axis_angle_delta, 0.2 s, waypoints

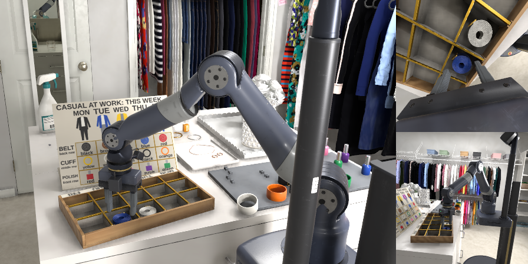R 410 409 973, 0 0 -100, -59 -81 0, 61. Base. Camera -624 626 1592, 86 -37 -34, -39 -92 3

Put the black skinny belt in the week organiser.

position: 0.2 -1.5 2.7; rotation: -0.99 0.09 -0.11 0.1
base: 0.0 0.0 0.0
